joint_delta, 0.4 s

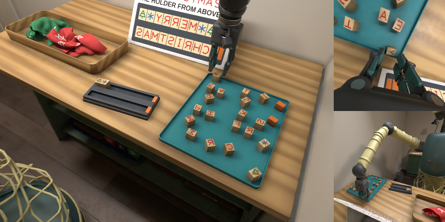R joints 116 11 27 74 -38 -52 -2, 904 -144 56, 0 -1 -100, -50 86 0, 35. Torso joints 614. Base. Camera 395 -594 523, 38 57 -73, 84 -54 1

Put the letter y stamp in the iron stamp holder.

R488497496497499512500500 B500500500
